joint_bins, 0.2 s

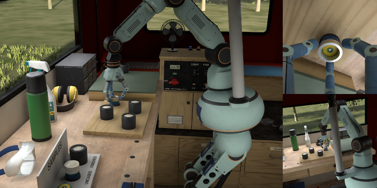R joints -21 29 96 -4 48 25, 471 189 60, 0 -1 -100, 100 -1 0, 50, tips 0 -33 146, 29 17 146, -29 17 146. Torso joints 275. Base. Camera 184 1693 609, 10 -94 -33, -99 -11 0

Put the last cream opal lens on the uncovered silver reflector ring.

128 128 128 128 128 128 98 128 128 128 128 128 128 128 128 128 128 128 128 128
